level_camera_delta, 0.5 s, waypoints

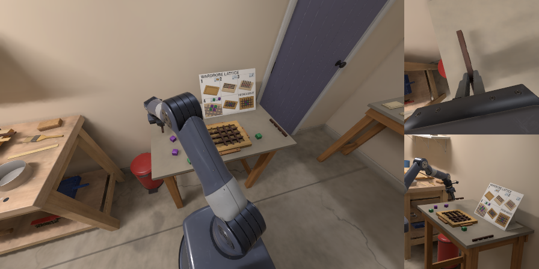R -258 593 637, -9 92 38, 96 -2 26, 11. Base. Camera 653, 0 73 68, 100 0 0

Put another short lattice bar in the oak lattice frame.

R683479451503500493489 B500500500
